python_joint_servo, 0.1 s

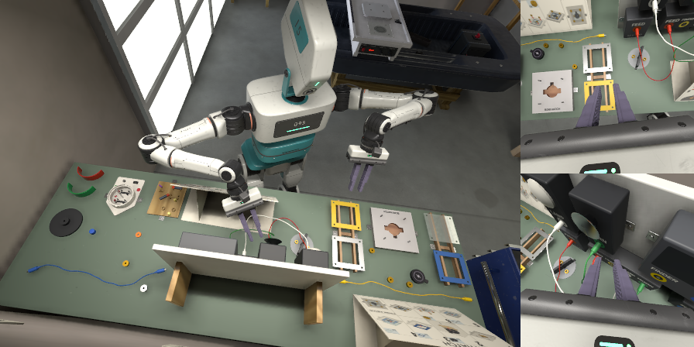R joints 96 82 -83 134 -108 67 59, 470 -281 224, 63 15 -76, 3 -99 -17, 25. L joints 115 49 -87 125 -84 83 55, 426 135 277, 39 -17 -90, -38 -92 1, 25. Torso joints 402. Base. Camera 738 -411 1112, -48 22 -85, 33 94 6
right.servo_j([1.667, 1.426, -1.455, 2.347, -1.885, 1.177, 1.029])
right.gripper.move(0.025)
left.servo_j([2.008, 0.863, -1.519, 2.184, -1.473, 1.456, 0.967])
left.gripper.move(0.025)
torso.move(0.402)
base.move(0.000, 0.000, 0.000)

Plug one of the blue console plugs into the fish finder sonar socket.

right.servo_j([1.632, 1.612, -1.453, 2.329, -1.769, 1.055, 0.675])
left.servo_j([2.008, 0.863, -1.520, 2.184, -1.474, 1.457, 0.968])
